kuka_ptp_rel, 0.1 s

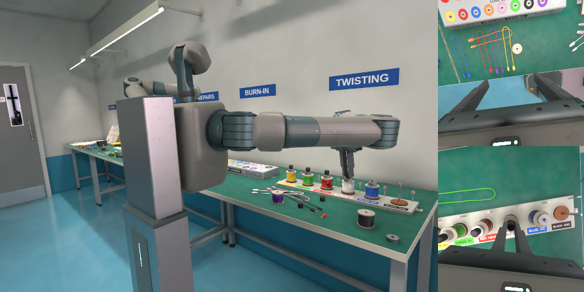R joints 84 43 -82 88 -102 90 -118, 706 -311 108, 14 -4 -99, -31 -95 0, 20. L joints -9 119 16 120 117 -81 34, 431 448 283, 0 0 -100, 0 -100 0, 128. Torso joints 661. Base. Camera -482 -752 456, 66 73 -16, 73 -68 -6

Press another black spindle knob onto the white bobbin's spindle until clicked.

R: PTP_REL {A1 -0.01, A2 0.03, A3 0.01, A4 0.07, A5 -0.01, A6 0.00, A7 0.04}
R: GRIP(0.0)
L: PTP_REL {A1 0.07, A2 -0.04, A3 -0.03, A4 0.05, A5 -0.02, A6 -0.01, A7 0.03}
